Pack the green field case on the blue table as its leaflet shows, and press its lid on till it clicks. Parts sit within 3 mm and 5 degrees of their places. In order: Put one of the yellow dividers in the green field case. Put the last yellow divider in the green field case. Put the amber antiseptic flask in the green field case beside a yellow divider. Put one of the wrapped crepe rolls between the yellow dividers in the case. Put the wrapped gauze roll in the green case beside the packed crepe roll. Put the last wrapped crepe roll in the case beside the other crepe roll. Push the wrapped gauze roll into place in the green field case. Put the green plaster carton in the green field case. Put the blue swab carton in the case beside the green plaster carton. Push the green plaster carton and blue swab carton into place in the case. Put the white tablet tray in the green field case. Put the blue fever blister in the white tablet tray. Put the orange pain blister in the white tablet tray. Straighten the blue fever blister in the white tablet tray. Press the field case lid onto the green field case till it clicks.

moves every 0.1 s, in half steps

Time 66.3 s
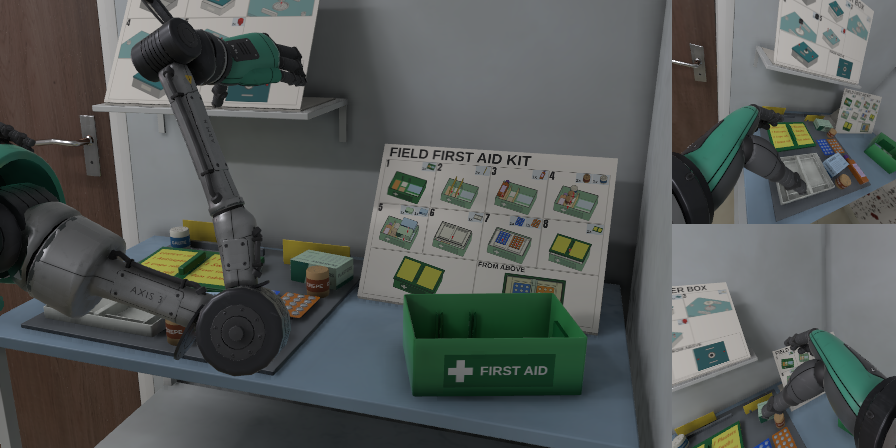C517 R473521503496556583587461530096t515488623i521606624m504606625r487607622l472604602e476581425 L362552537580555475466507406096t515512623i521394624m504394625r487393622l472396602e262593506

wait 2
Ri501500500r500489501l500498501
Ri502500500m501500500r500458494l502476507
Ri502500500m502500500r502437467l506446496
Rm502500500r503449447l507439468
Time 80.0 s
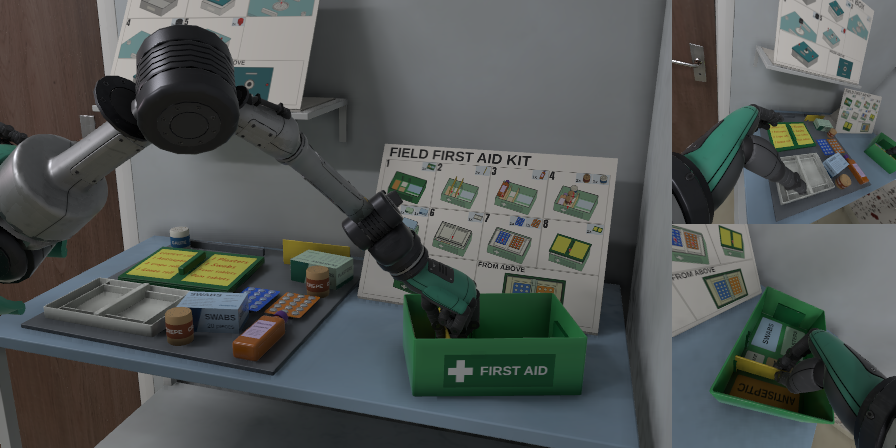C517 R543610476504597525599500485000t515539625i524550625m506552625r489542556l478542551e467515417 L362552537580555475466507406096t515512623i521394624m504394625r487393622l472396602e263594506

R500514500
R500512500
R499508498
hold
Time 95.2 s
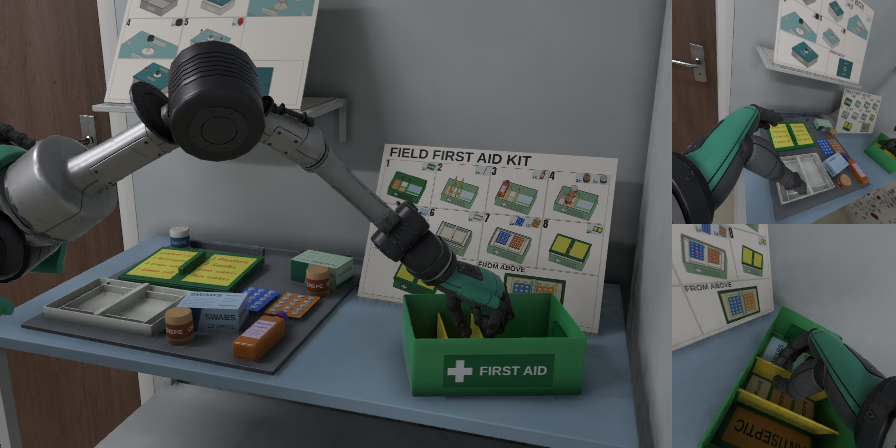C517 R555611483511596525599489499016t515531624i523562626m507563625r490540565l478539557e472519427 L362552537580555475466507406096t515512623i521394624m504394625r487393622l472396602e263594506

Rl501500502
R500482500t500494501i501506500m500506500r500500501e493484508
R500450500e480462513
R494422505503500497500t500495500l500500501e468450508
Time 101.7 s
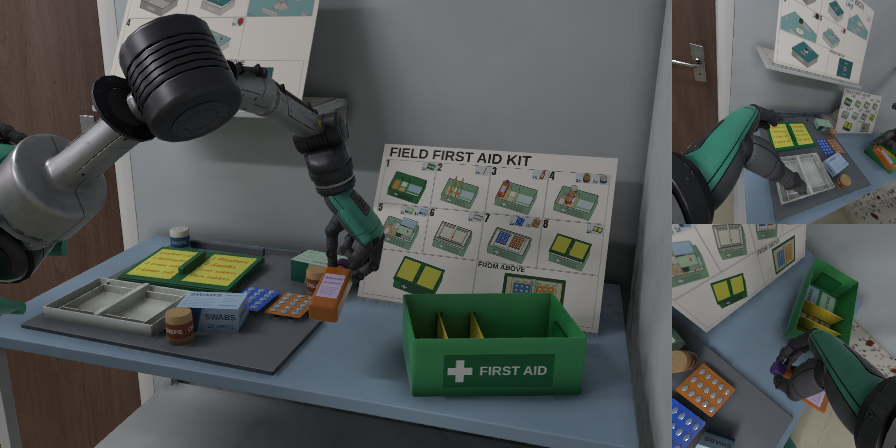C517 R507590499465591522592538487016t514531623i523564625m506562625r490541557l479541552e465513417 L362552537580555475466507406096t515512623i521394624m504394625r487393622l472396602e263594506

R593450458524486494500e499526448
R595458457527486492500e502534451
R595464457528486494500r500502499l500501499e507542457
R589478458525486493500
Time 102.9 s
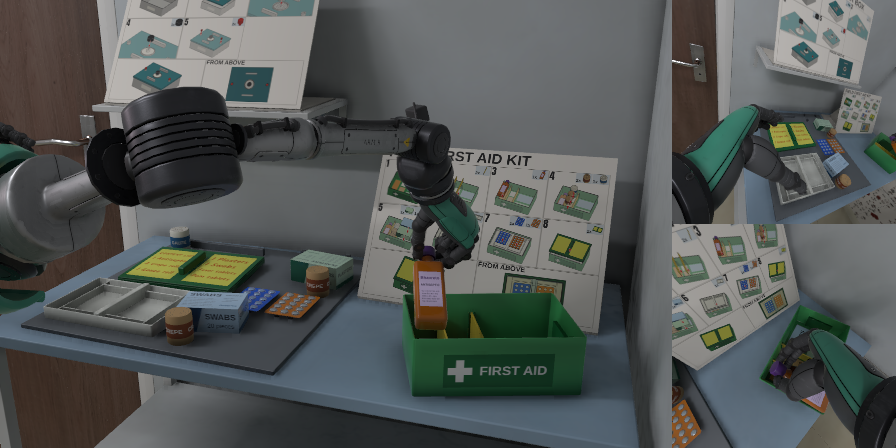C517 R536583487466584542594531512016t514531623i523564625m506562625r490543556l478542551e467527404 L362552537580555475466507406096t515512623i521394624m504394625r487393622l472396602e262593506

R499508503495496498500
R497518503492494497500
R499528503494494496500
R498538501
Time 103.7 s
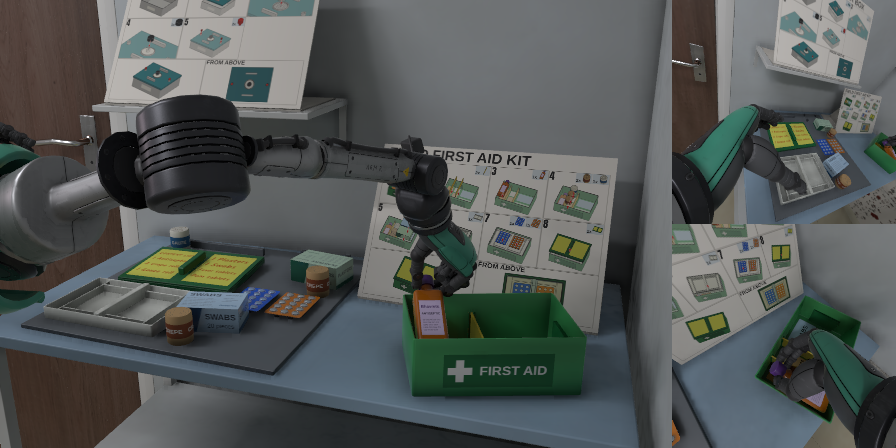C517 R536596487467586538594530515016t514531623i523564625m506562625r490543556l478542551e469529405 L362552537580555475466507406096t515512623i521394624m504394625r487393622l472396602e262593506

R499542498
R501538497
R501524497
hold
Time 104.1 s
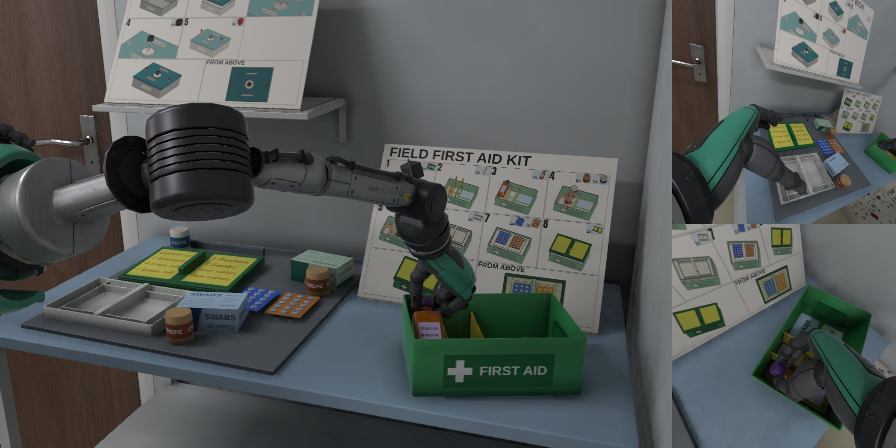C517 R536603487467586538594530515016t514531623i523564625m506562625r490543556l478542551e471531406 L362552537580555475466507406096t515512623i521394624m504394625r487393622l472396602e262593506

hold
hold
hold
R501502502494500501500
R501506502491500500500
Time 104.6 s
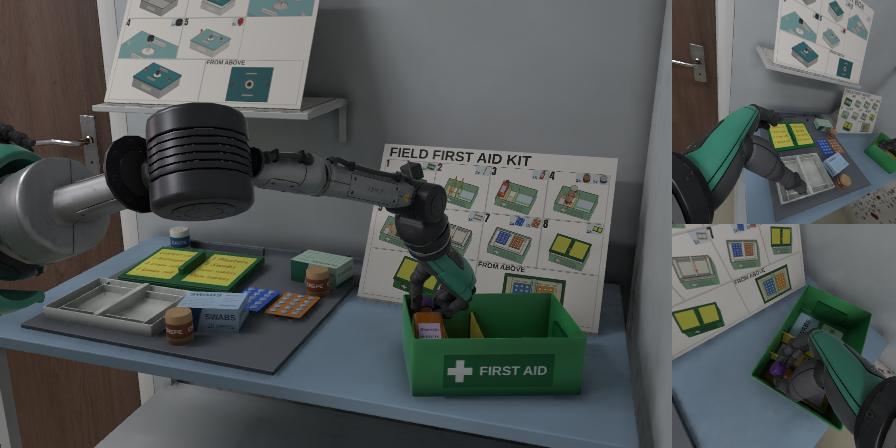C517 R536603487467587537594530514016t514531623i523564625m506562625r490543556l478542551e471531407 L362552537580555475466507406096t515512623i521394624m504394625r487393622l472396602e262593506

R501510502494500501500
R498508501
R497504499
R499500498
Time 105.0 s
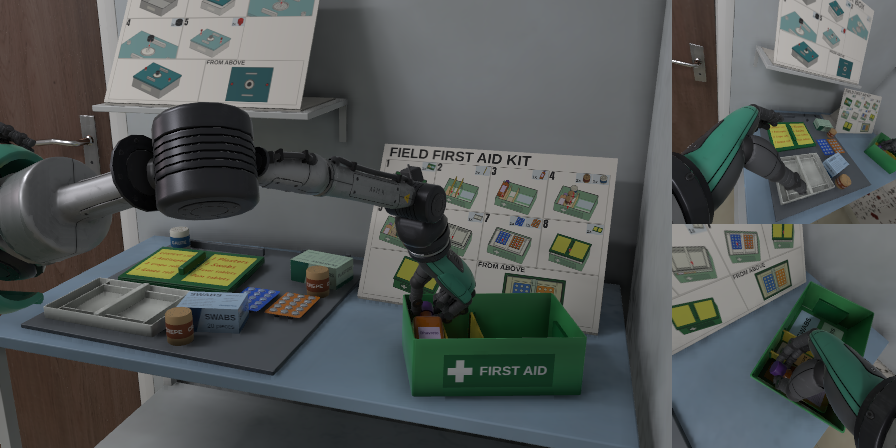C517 R536605487467588534594531513016t514531623i523564625m506562625r490543556l478542551e471531408 L362552537580555475466507406096t515512623i521394624m504394625r487393622l472396602e262593506

hold
hold
R500500500t503525491i498487496m500487494
Rt501509498i500495499m500495498
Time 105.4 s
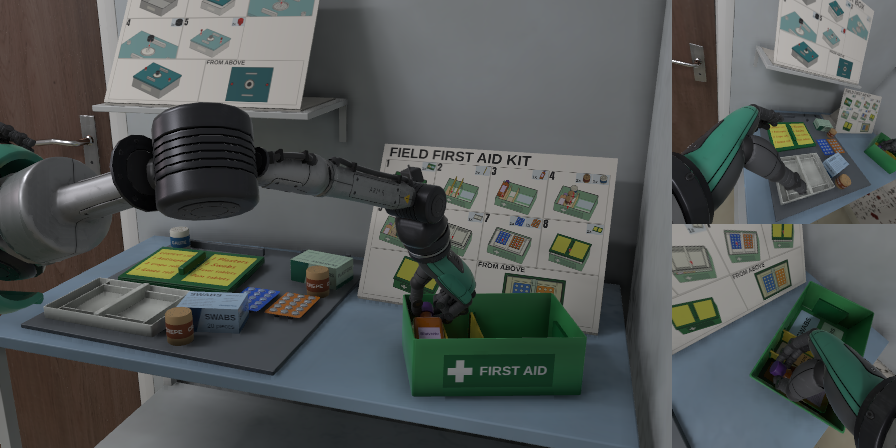C517 R536606487467588534594531513017t514531624i523564625m507562625r490543556l478542551e471531408 L362552537580555475466507406096t515512623i521394624m504394625r487393622l472396602e262593506

Rt500499500i500501500m500501500
hold
hold
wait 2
R503490497
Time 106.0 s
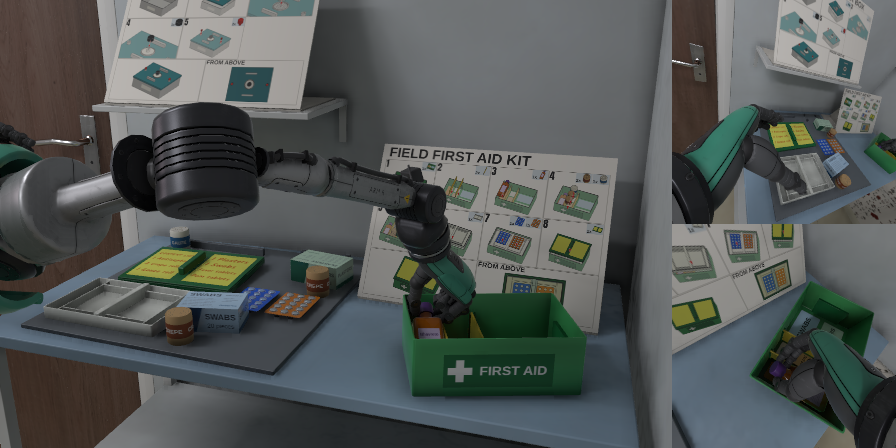C517 R536605487467588534594531513021t514529624i523565625m506564625r490543556l478542551e472531408 L362552537580555475466507406096t515512623i521394624m504394625r487393622l472396602e262593506

R506482493
R507476490
R507476492t500502499m499499499
R506470495
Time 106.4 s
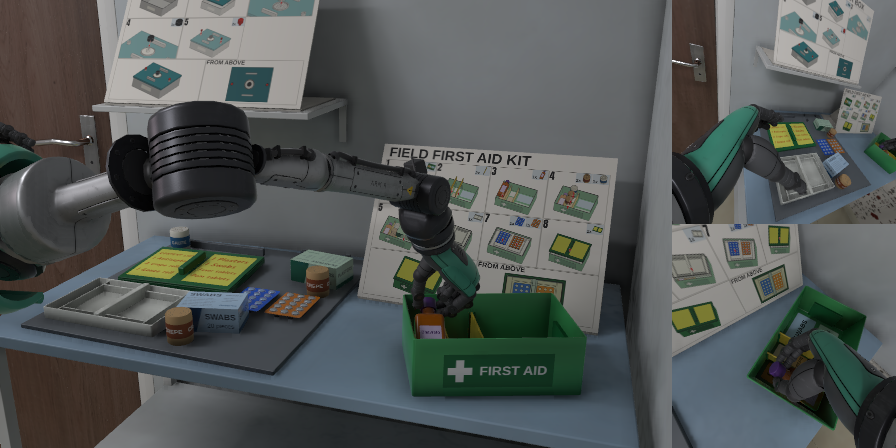C517 R537601485467588534594530513020t514530624i523565625m506564625r490543556l478542551e471530407 L362552537580555475466507406096t515512623i521394624m504394625r487393622l472396602e262593506

R504468498t501500500m500501500r500499501l500499501
R500478500r500498504l500498503
Rt501498501r500499503l501497504
Rt500499501r500498506l501499504
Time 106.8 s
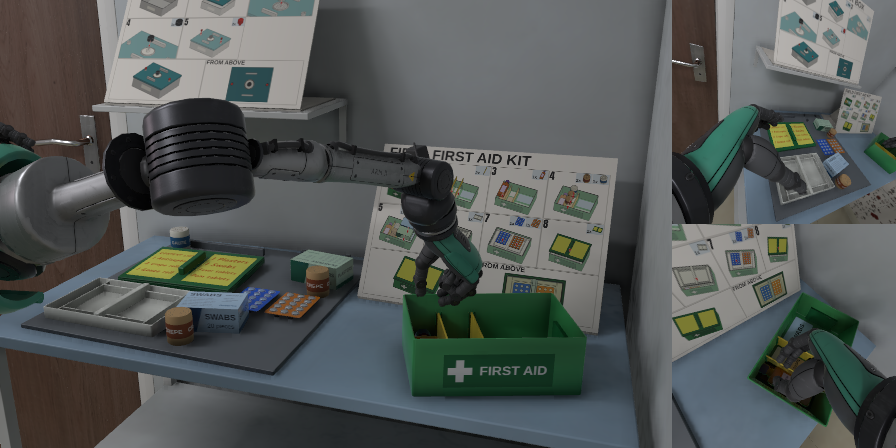C517 R538597485467588534594531513020t515529624i523565625m506564625r490542559l478540553e470530407 L362552537580555475466507406096t515512623i521394624m504394625r487393622l472396602e262593506

Rr500499504
R499498498500496500500t500496500i501504500m500504500r500500504l500500502
R499496498498484496500t500490500i501509500m500510500r500501503l500500502
R498496496496472491500t500485500i500514500m500515500r500500502
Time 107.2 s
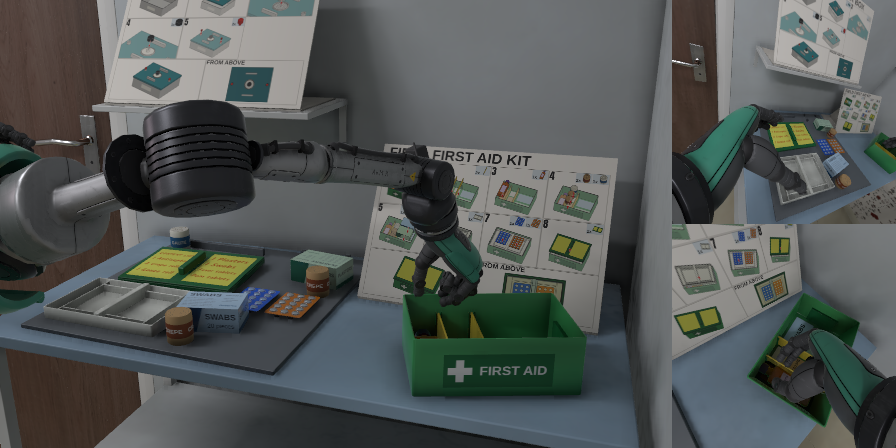C517 R538597485466588532594530517028t515525624i524569625m506569625r490541563l478540557e470530406 L362552537580555475466507406096t515512623i521394624m504394625r487393622l472396602e262593506

R498496495497464488500t500483500i500517500m500517500r500500502l500500502
R498496495497462488500t500482500i500518500m500517500r500499501
R500494496497462488500t500482500i500517500m500517500r500499501
R498496496497462488500t500486500i500513500m500514500r500499501l501500501
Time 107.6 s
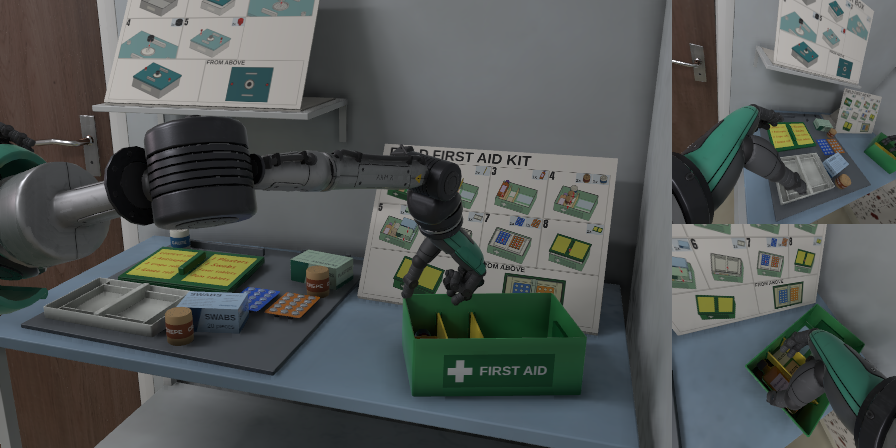C517 R537596484466592521588523541072t515504624i524591625m506590625r490540565l478540558e471533405 L362552537580555475466507406096t515512623i521394624m504394625r487393622l472396602e262593506

R498496495497462488500m500508500
R498496495497462488500
R498496495495462489500l500499501
R498498495496462491500
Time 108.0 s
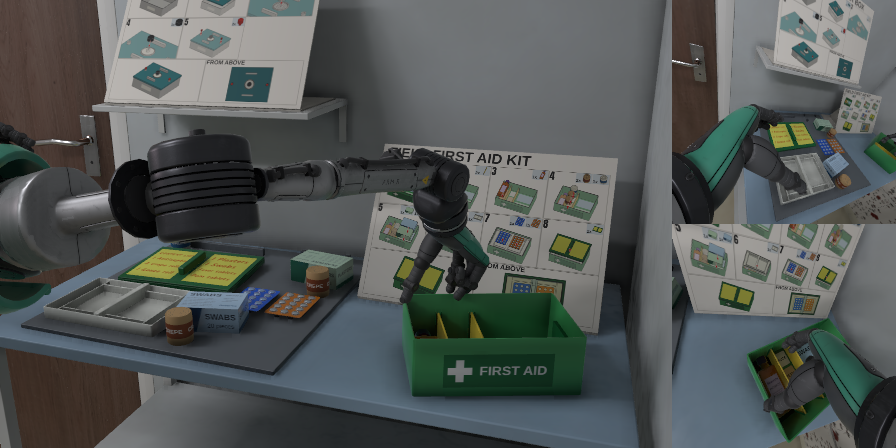C517 R537596482470595510576517563088t515495624i524598625m506598625r490540566l479539559e472537404 L362552537580555475466507406096t515512623i521394624m504394625r487393622l472396602e262593506

R498498495498462490500
R498498495497462488500
R496498495497462488500
R496500495497462488500
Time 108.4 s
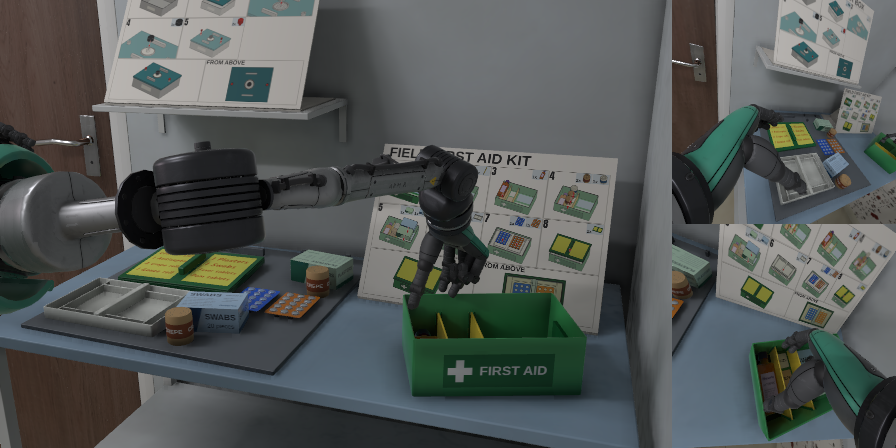C517 R537596481476597501558514581088t515495624i524598625m506598625r490540566l478539560e473540405 L362552537580555475466507406096t515512623i521394624m504394625r487393622l472396602e262593506

R496502495497462488500
R497502493495462489500
R497502493495462489500
R495502494498462490500
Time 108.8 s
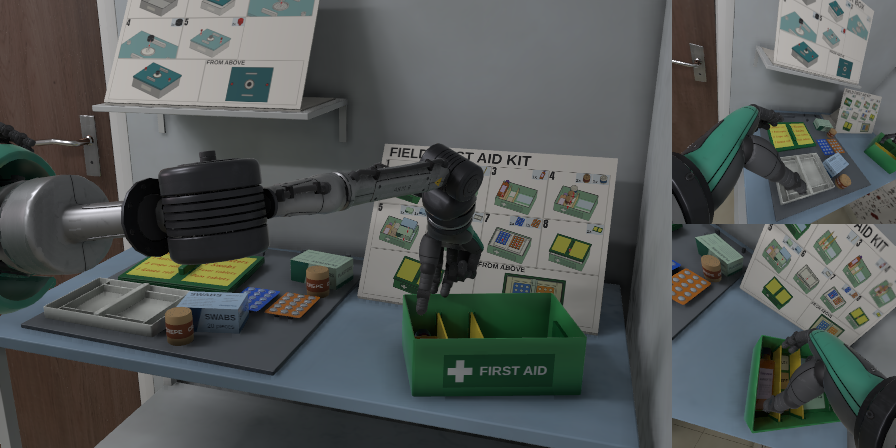C517 R536596479485599492535512593088t515495624i524598625m506598625r490540566l478539560e474542406 L362552537580555475466507406096t515512623i521394624m504394625r487393622l472396602e262593506

R496502495498462490500
R496502495497462488500
R495504494495462489500
R497506493496466491500
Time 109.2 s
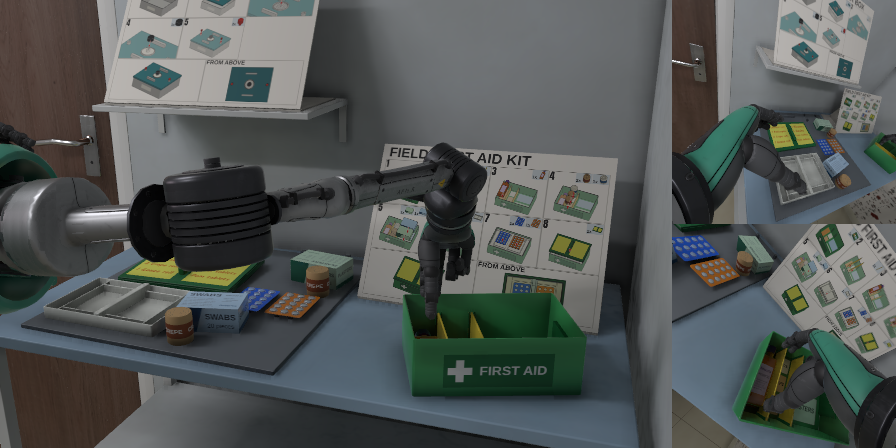C517 R536597478495599488510513599088t515495624i524598625m506598625r490540566l478539560e474544407 L362552537580555475466507406096t515512623i521394624m504394625r487393622l472396602e262593506

R498522496498478495500
R499538498
R499544498
R500542500
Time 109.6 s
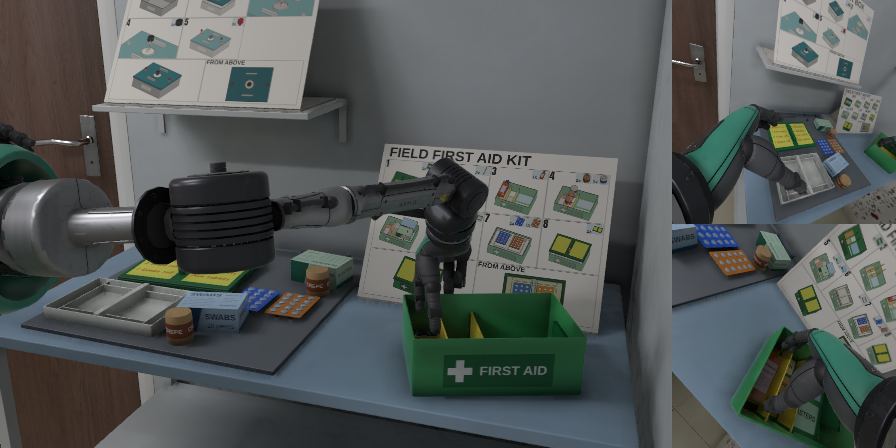C517 R536603477499599486500514599088t515495624i524598625m506598625r490540566l478539560e475545407 L362552537580555475466507406096t515512623i521394624m504394625r487393622l472396602e262593506

R498536501
R498528501
R500514500
R500504500
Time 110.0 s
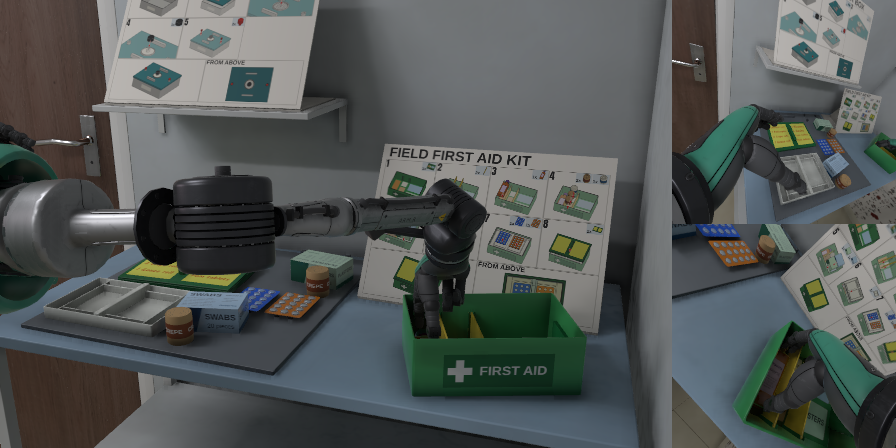C517 R535609478499599486500514599088t515495624i524598625m506598625r490540566l478539560e475546408 L362552537580555475466507406096t515512623i521394624m504394625r487393622l472396602e262593506

hold
hold
R500506500
R501514502
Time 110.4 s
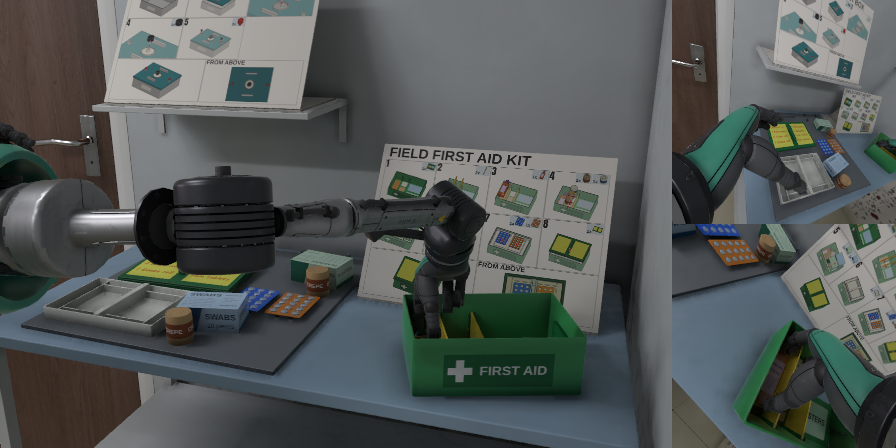C517 R535610478499599486500514599088t515495624i524598625m506598625r490540566l478539560e475546408 L362552537580555475466507406096t515512623i521394624m504394625r487393622l472396602e262593506

R501514502
R500510500
R498508501
R497508499
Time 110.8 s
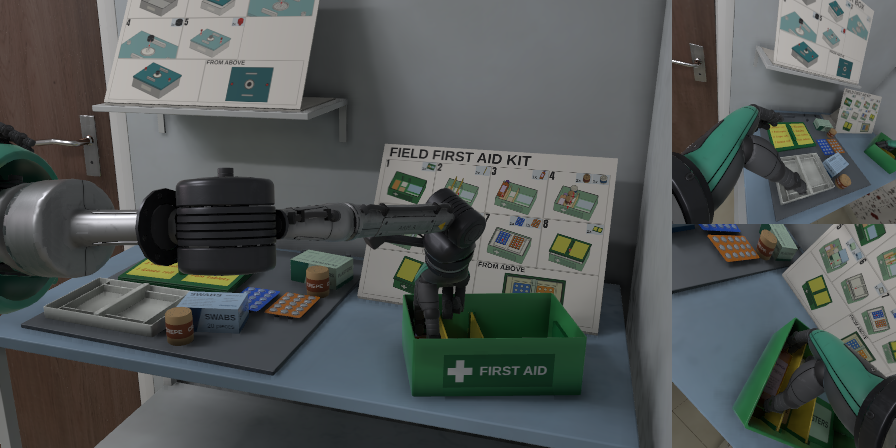C517 R535612478499599486501514599088t515495624i524598625m506598625r490540566l478539560e476546408 L362552537580555475466507406096t515512623i521394624m504394625r487393622l472396602e262593506

R499506498
R500504496
R499504494
R499504492
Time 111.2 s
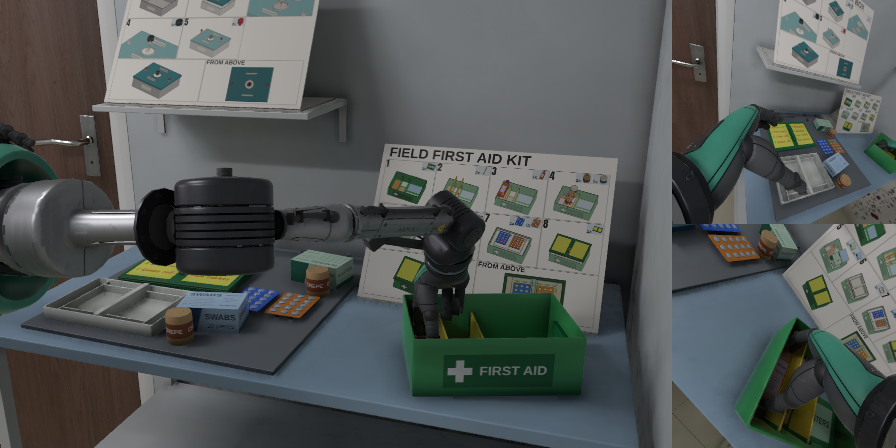C517 R535613477499599487501513599089t515495624i524599625m506599625r490540566l478539560e475546408 L362552537580555475466507406096t515512623i521394624m504394625r487393622l472396602e262593506

R499502492m501499500
R499502492
Ri500498501
hold
Ri500497501m501497501
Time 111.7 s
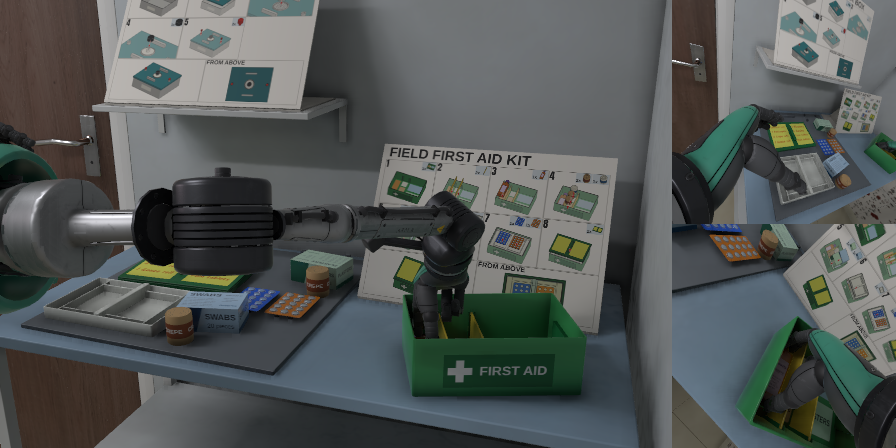C517 R535613477499599487501513599089t515495624i524600625m506600625r490540566l478539560e475546407 L362552537580555475466507406096t515512623i521394624m504394625r487393622l472396602e262593506

R500504496
R500502496
Ri500497501m501496501
R500498496i499496501
hold
Rm500497500
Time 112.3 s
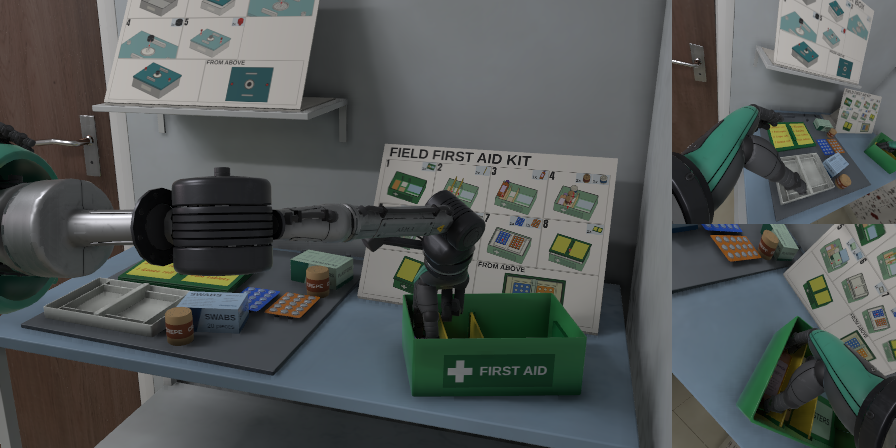C517 R535612476499599487501513599087t515495624i523597626m507597626r490540566l478539560e475546407 L362552537580555475466507406096t515512623i521394624m504394625r487393622l472396602e262593506

R499500498
Ri500499500
Rm500500499
Ri500500499
hold
R500492500i501501499m500501500
R501482502
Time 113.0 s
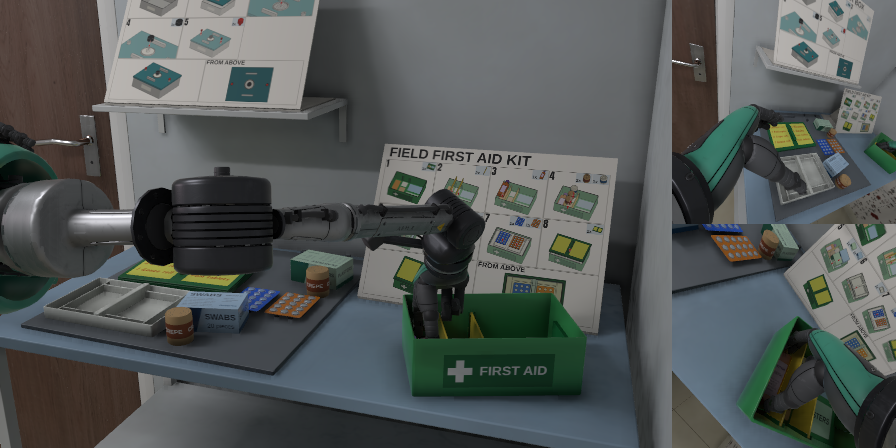C517 R535611476499599486500514599087t515495624i524597625m507597625r490540566l478539560e475546407 L362552537580555475466507406096t515512623i521394624m504394625r487393622l472396602e263593506

R499460503i500501500
R499442503m500501500
R498432501
R500436500
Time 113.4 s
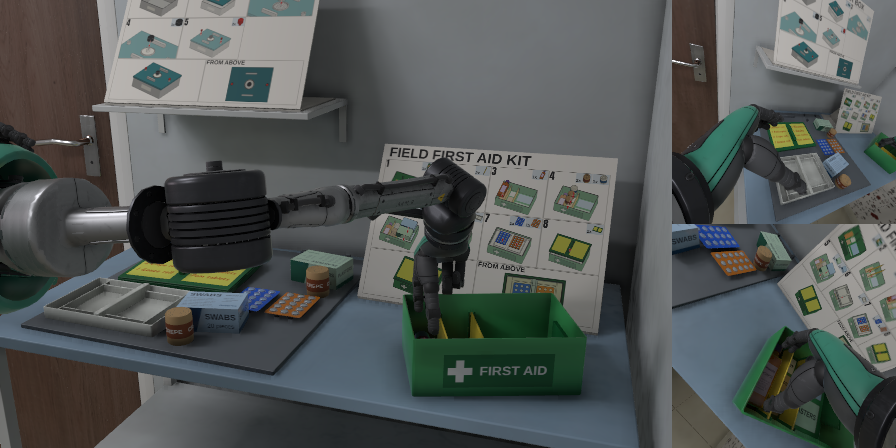C517 R535600476499599486501514599088t515495624i523598625m507598625r490540566l478539560e474544406 L362552537580555475466507406096t515512623i521394624m504394625r487393622l472396602e263593506

R500458500
hold
hold
hold
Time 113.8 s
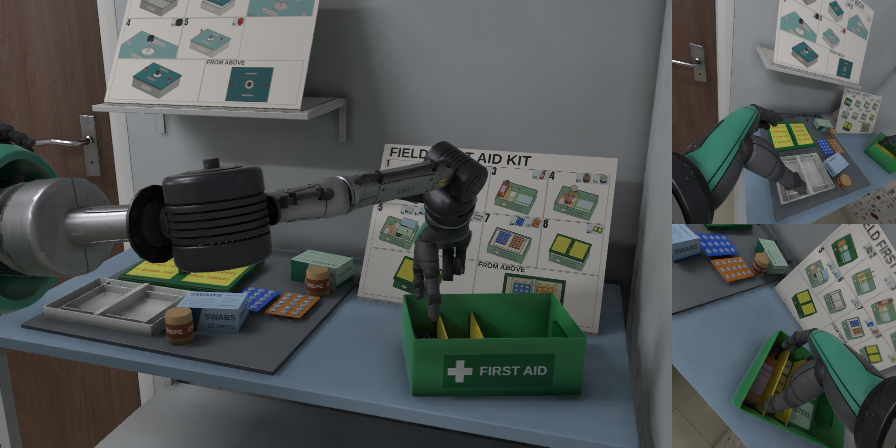C517 R535597476499599486501514599088t515495624i523598625m507598625r490540566l478539560e474543406 L362552537580555475466507406096t515512623i521394624m504394625r487393622l472396602e262593506

R486484502502488499500t500503500i500496500m500497500
R469468505504476498500t500509500i500490500m500491500
R445466509505468498500t500512500i500487500m500487500
R426478516507462497500t500512500i500494500m500488500
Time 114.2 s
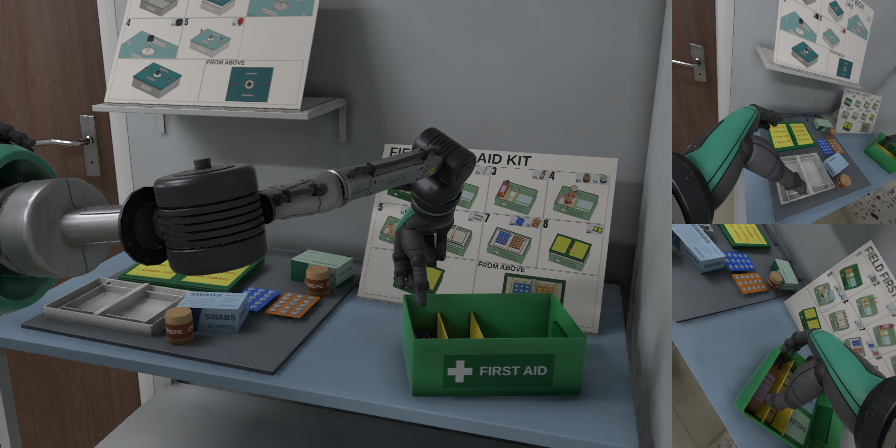C517 R527592478503599489484511598067t515505624i523587625m507588625r490540566l478539560e473543404 L362552537580555475466507406096t515512623i521394624m504394625r487393622l472396602e263593506

R412488518508460499500t500504500i500494500m500495500
R407492518508460499500t500504500m500496500
R403496519508460499500t500503500
R402500520509460500500t501515499i500493500m499492499r500501498l501501498
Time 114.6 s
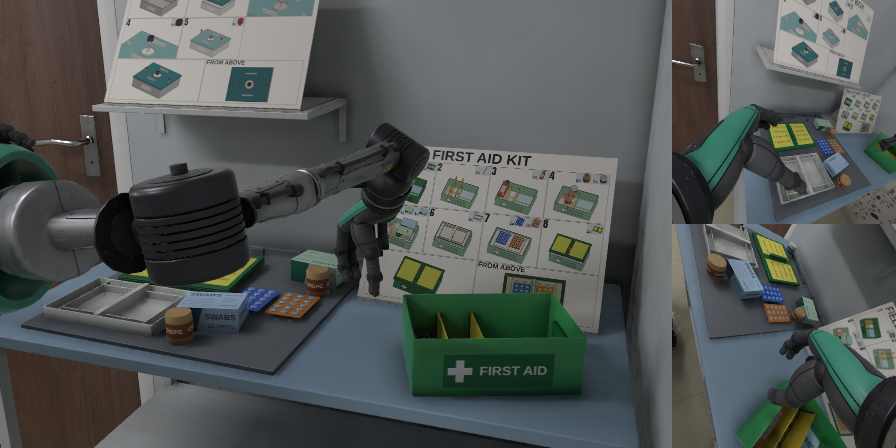C517 R509590482507600496457506590056t515511624i523583625m507582625r490540566l478539560e469543398 L362552537580555475466507406096t515512623i521394624m504394625r487393622l472396602e262593506

R402502520509460500500t500501500i500499500m499500500r500501500l501500500
R403502519511460500500t500498500
R403506519510458498500m500503501r500500501l500500501
R403508519510460498500
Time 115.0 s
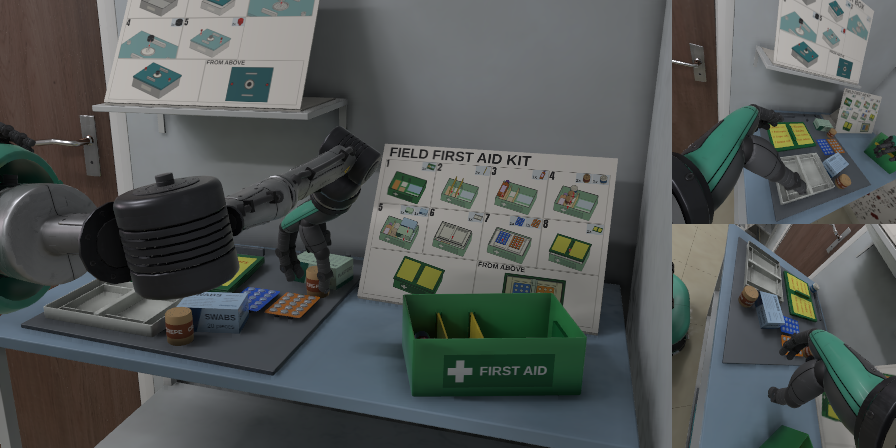C517 R489591487509599505433502574055t515512624i523582625m506582625r490541566l479539560e467544394 L362552537580555475466507406096t515512623i521394624m504394625r487393622l472396602e263593506

R406508520510460498500
R406510520510460498500
R406512520508460499500
R408512519508460499500
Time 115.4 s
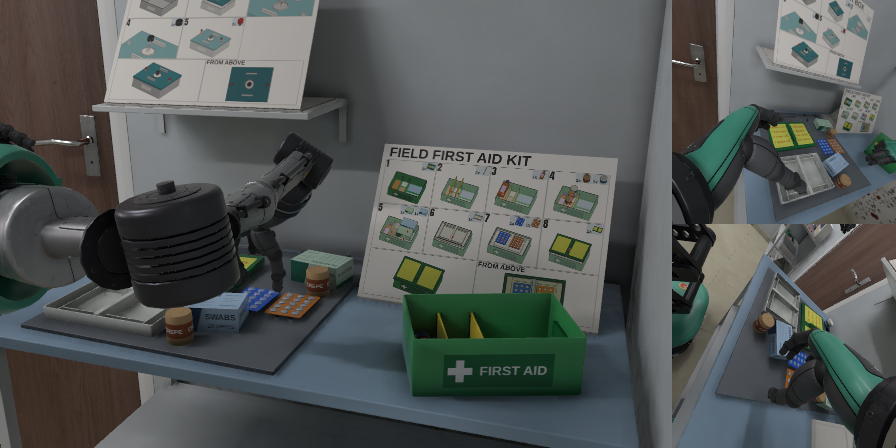C517 R470593491509599514415500553055t515511624i523582625m506582625r490541566l479539560e467546394 L362552537580555475466507406096t515512623i521394624m504394625r487393622l472396602e263593506

R410510519508460499500
R410512519507458497500
R412512518507458497500
R413512517507460497500
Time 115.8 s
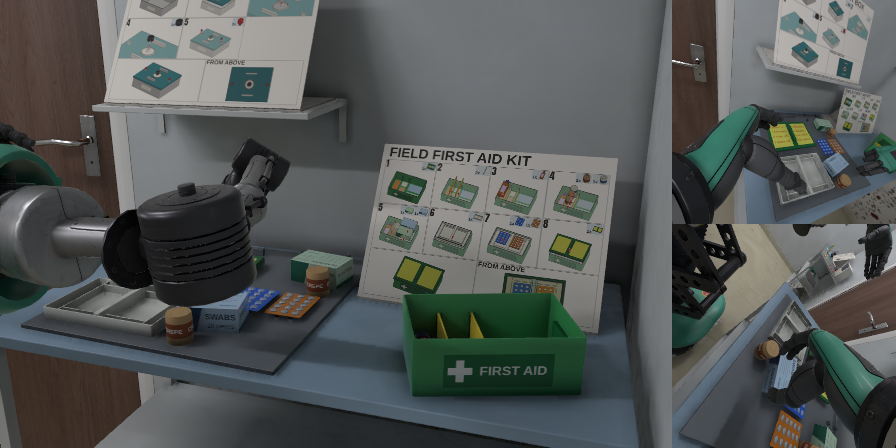C517 R452596495506598521404500526055t515511624i523582625m506582625r490541566l479539560e470547398 L362552537580555475466507406096t515512623i521394624m504394625r487393622l472396602e262593506

R420514516506460499500
R428518515504462500500
R452530511504470500500
R476536504503480501500
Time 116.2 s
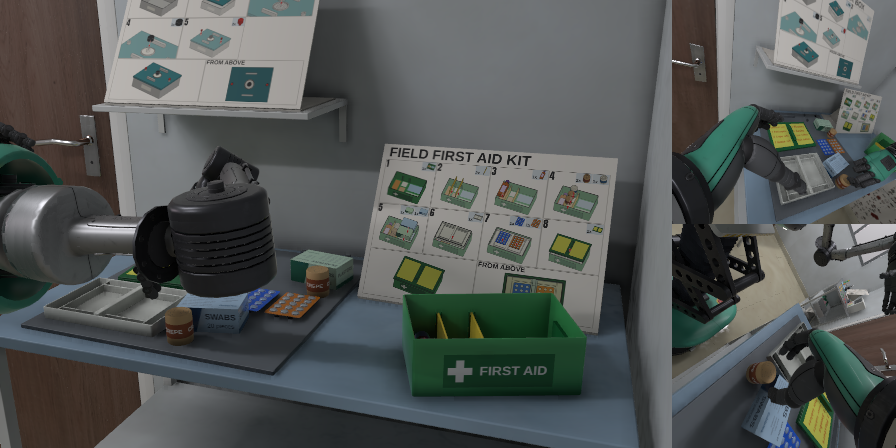C517 R439600498501597525400501503055t515511624i523582625m506582625r490541566l479539560e475549406 L362552537580555475466507406096t515512623i521394624m504394625r487393622l472396602e262593506

R492526501
hold
R500500500502500499500
hold
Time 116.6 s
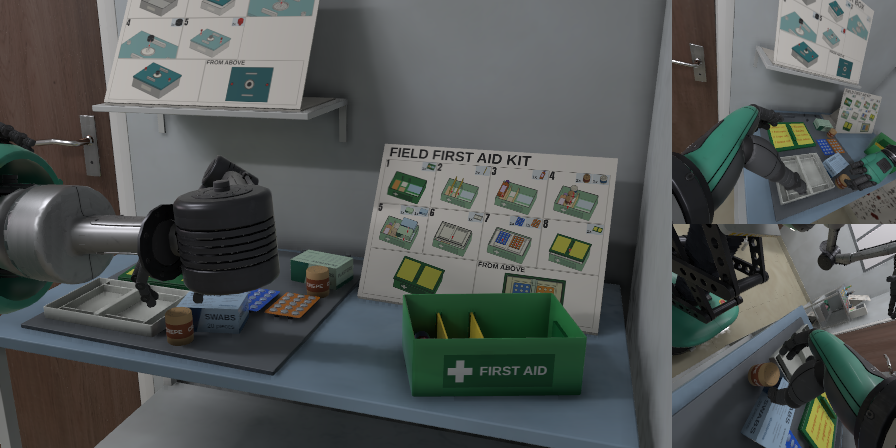C517 R438603498500597526400500500055t515511624i523582625m506582625r490541566l479539560e476549408 L362552537580555475466507406096t515512623i521394624m504394625r487393622l472396602e262593506

R500500500500500500500
R502502499
R504510505
R506520508
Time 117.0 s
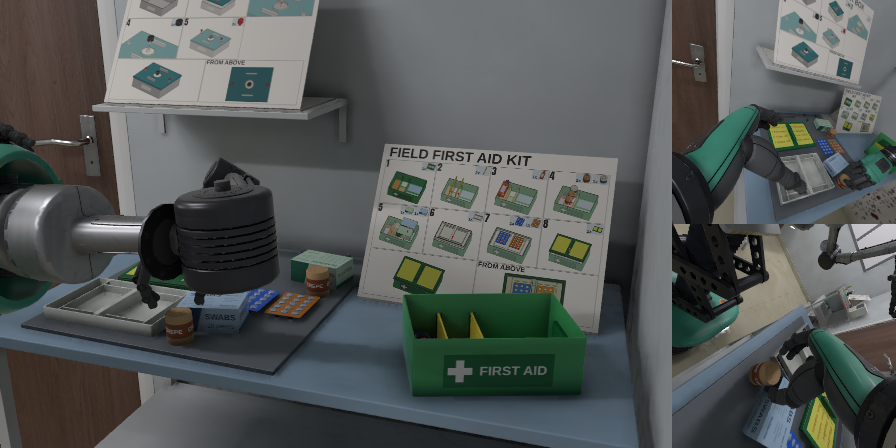C517 R439604499500597526400500500055t515511624i523582625m506582625r490541566l479539560e476549408 L362552537580555475466507406096t515512623i521394624m504394625r487393622l472396602e262593506

R503526507
R499526503
R498522501
R500518500
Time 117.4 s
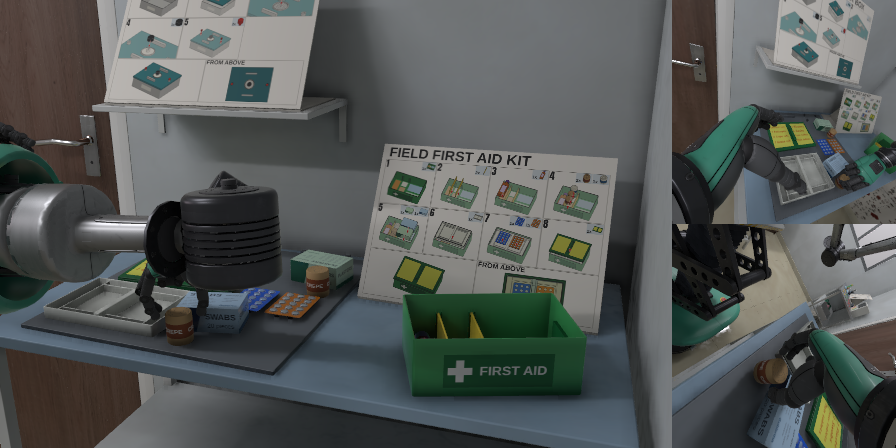C517 R439609500500597526400500500055t515511624i523582625m506582625r490541566l479539560e477549410 L362552537580555475466507406096t515512623i521394624m504394625r487393622l472396602e262593506

hold
hold
hold
R499500498
hold
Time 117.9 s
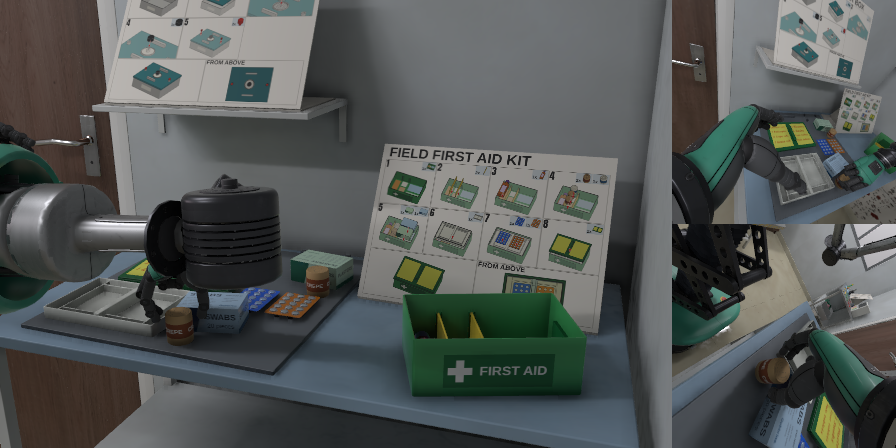C517 R439610500500597526400500500055t515511624i523582625m506582625r490541566l479539560e477549410 L362552537580555475466507406096t515512623i521394624m504394625r487393622l472396602e262593506

Rt500506500i500495500m500495500
hold
Ri500495500m500495500
Rt500504500i500495500m500495500
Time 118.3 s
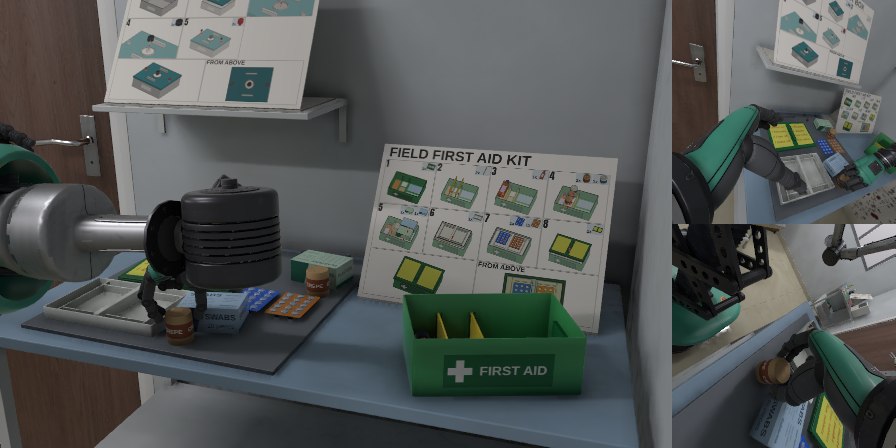C517 R439610500500597526400500500045t515517624i523577625m506577625r490541566l479539560e477549410 L362552537580555475466507406096t515512623i521394624m504394625r487393622l472396602e262593506

Rt500504500m500495500
Rt500504500i500496500m500495500
Rt500504500i500496500m500495500
Rt500499500i500496500m500499500
Rt500504499i500499500m500498499
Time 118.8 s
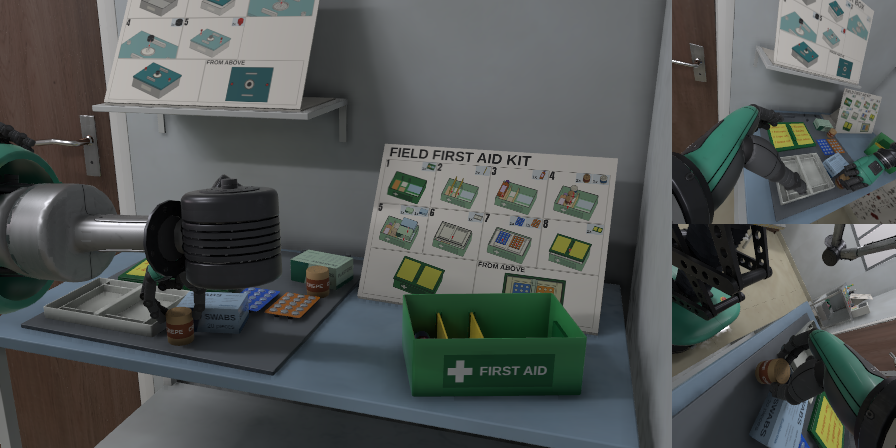C517 R439610500500597526400500500038t515519625i524572625m506572626r490541566l479539560e477549410 L362552537580555475466507406096t515512623i521394624m504394625r487393622l472396602e262593506

Rt501509498i500499499m500497498r500500497l500500497
R501484502l501500497
R502456505t500509499i500496500m500495499r500500497
R517440503500510500500r500500497l501501497
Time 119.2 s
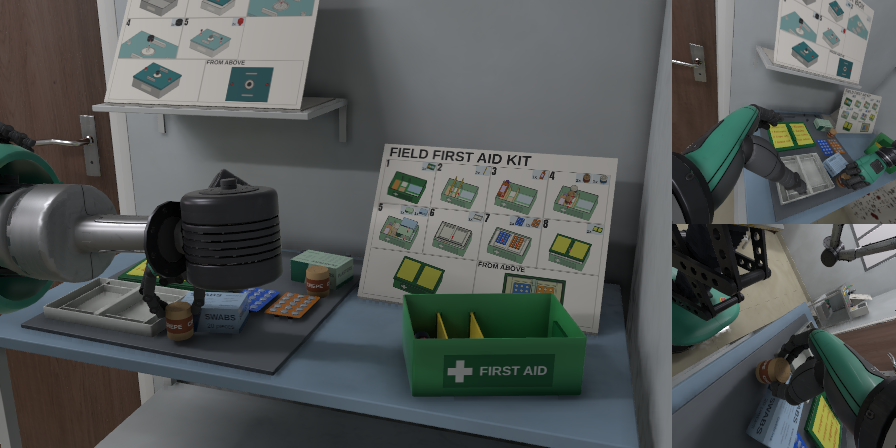C517 R439606500500597526400500500036t515522624i524573625m506572625r490540563l479539557e477549410 L362552537580555475466507406096t515512623i521394624m504394625r487393622l472396602e262593506

R537444494498524501500t500507499r500500497
R560456486500534500500i499496499r500500497l500500498
R578466483500538500500r500500497l500500498e473494449
R588472480500540500500e472496453
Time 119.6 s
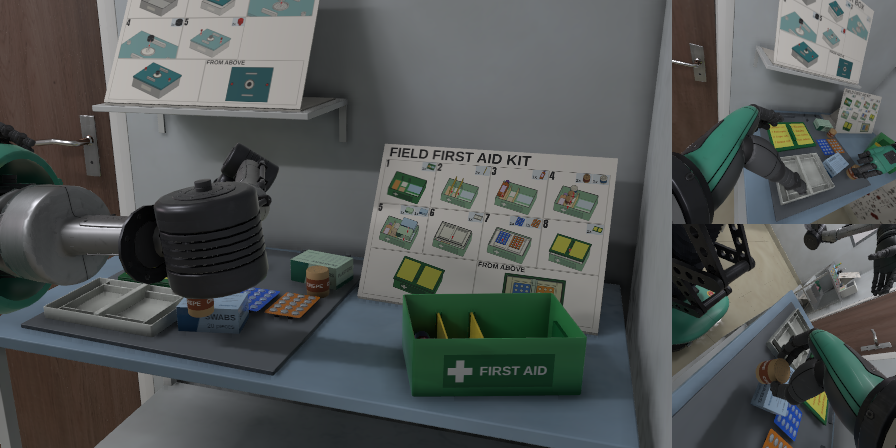C517 R450597498505597525402500521035t515521624i523572625m506571625r490540560l479540554e472548401 L362552537580555475466507406096t515512623i521394624m504394625r487393622l472396602e263594506

R592474481500540500500r500501497l500501498e474498457
R594476480499540498500
R594478480499538498500
R594480480500538500500t500508499r499501499l500501499
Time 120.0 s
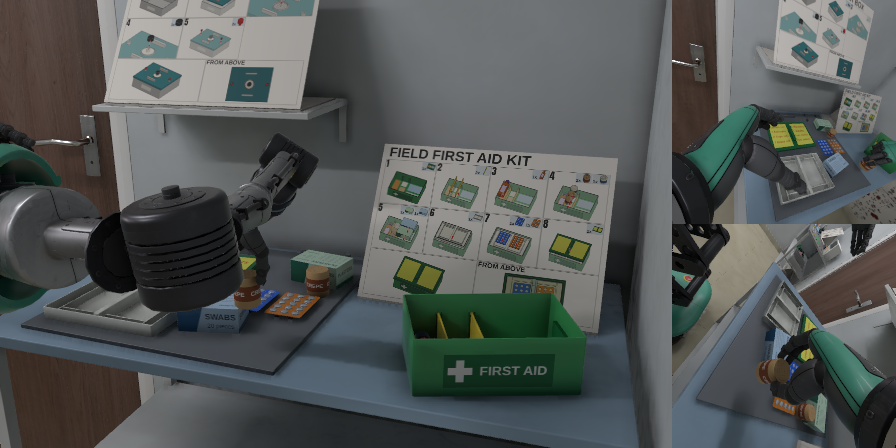C517 R470592494512597522412500547035t515521624i523572625m506571625r490541557l479541552e468547394 L362552537580555475466507406096t515512623i521394624m504394625r487393622l472396602e262593506

R594482480500538500500
R596484479499540498500
R596484479499540498500r500501499
R594484480499538498500
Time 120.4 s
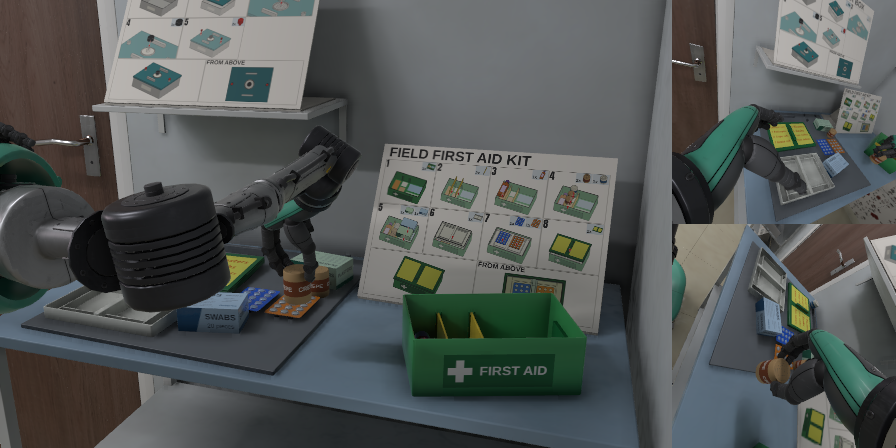C517 R489589489518597518428500569035t515521624i523572625m506571625r490542556l478542551e465545391 L362552537580555475466507406096t515512623i521394624m504394625r487393622l472396602e262593506

R594486480500538500500
R595488482500538500500
R597488481499540498500
R597490481499540498500
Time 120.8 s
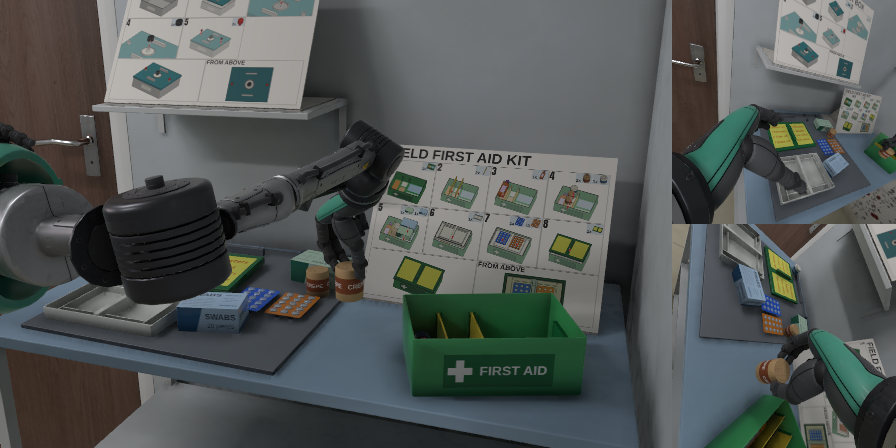C517 R509586485521597513449500586035t515521624i523572625m506571625r490543556l478542551e466544392 L362552537580555475466507406096t515512623i521394624m504394625r487393622l472396602e262593506

R597492481499540498500
R598494480502538499500
R600494479502538499500
R601496481499538498500
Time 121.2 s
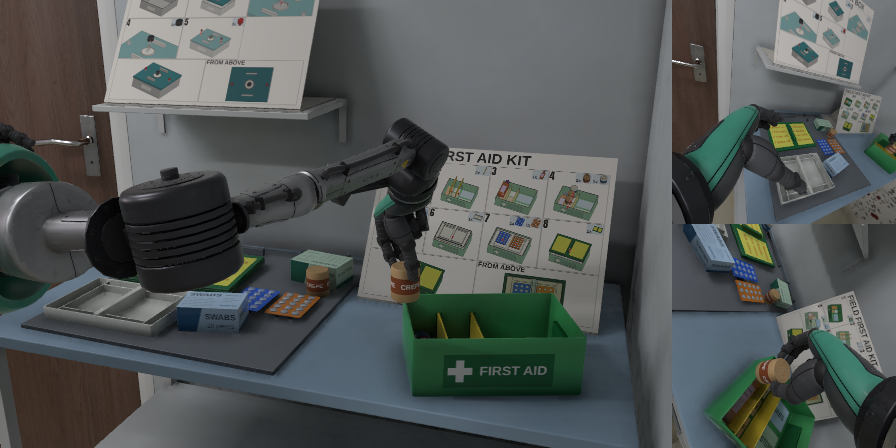C517 R529585480523597507475499597035t515521624i523572625m506571625r490543556l478542551e468543396 L362552537580555475466507406096t515512623i521394624m504394625r487393622l472396602e262593506

R600500484499538498500
R584508486499534498500
R559522489499524498500
R531522495499514498500
